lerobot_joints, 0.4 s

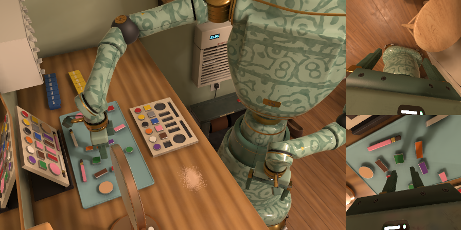R joints 71 62 -76 75 108 -92 94, 501 -470 851, -1 0 -100, -81 -59 1, 35. L joints 17 8 -45 94 51 -117 85, 346 59 687, 0 0 -100, 0 -100 0, 110. Torso joints 322. Base. Camera 1029 -32 1651, -67 -25 -70, -36 93 1
{"right_j1.pos": 70.6, "right_j2.pos": 61.8, "right_j3.pos": -76.2, "right_j4.pos": 74.9, "right_j5.pos": 108.5, "right_j6.pos": -92.4, "right_j7.pos": 94.0, "right_grip.pos": 32, "left_j1.pos": 17.1, "left_j2.pos": 7.6, "left_j3.pos": -45.4, "left_j4.pos": 93.9, "left_j5.pos": 51.3, "left_j6.pos": -117.1, "left_j7.pos": 85.0, "left_grip.pos": 100, "t1.pos": 322.3, "forward.pos": 0.0, "left.pos": 0.0, "turn_left.pos": 0.0}

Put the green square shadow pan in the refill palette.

{"right_j1.pos": 70.7, "right_j2.pos": 57.1, "right_j3.pos": -75.4, "right_j4.pos": 63.8, "right_j5.pos": 107.9, "right_j6.pos": -91.7, "right_j7.pos": 89.6, "right_grip.pos": 32, "left_j1.pos": 17.1, "left_j2.pos": 7.6, "left_j3.pos": -45.4, "left_j4.pos": 93.9, "left_j5.pos": 51.4, "left_j6.pos": -117.1, "left_j7.pos": 85.0, "left_grip.pos": 100, "t1.pos": 322.3, "forward.pos": 0.0, "left.pos": 0.0, "turn_left.pos": 0.0}
